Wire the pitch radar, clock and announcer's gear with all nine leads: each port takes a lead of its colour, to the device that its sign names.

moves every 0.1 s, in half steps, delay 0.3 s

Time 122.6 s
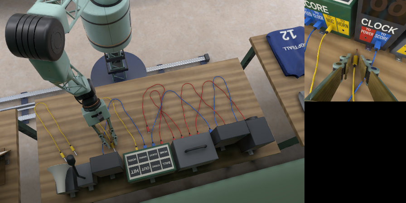C567 R447818322530576443411500454026e419636354

hold
hold
hold
hold
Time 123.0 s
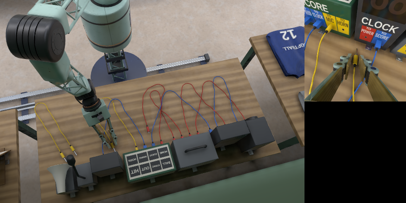C567 R447819322530576443411500454019e419637354

hold
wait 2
R500480500
R497458500500502500500
R482430499501506501500
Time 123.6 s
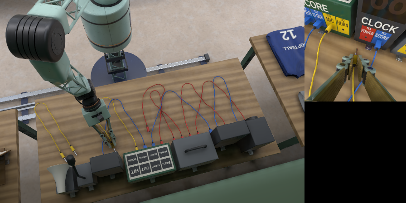C567 R447819322530576443411500454012e419637354

R462416495501510501500
R433428487500514500500
R406456481500518500500
R393490472499520499500
